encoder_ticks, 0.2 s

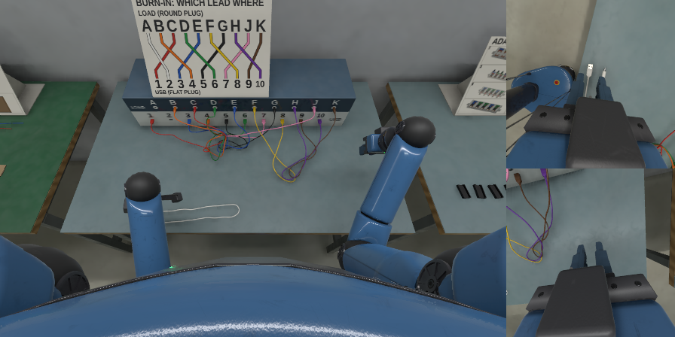R joints 24 9 118 9 -106 -20, 503 -367 161, 38 0 -93, 0 -100 0, 21. L joints 10 -17 131 -23 -110 77, 305 341 90, -4 37 -93, 99 10 0, 26. Torso joints 696. Base. Head 0 62. Camera 95 0 803, 47 0 -88, 0 -100 0
2323,2152,3387,2154,840,1820,21,2165,1858,3534,1781,794,2921,26,696,0,0,2048,2049,2753

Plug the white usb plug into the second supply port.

2322,2151,3388,2153,840,1821,21,2168,1848,3499,1787,836,2937,26,696,0,0,2048,2047,2753
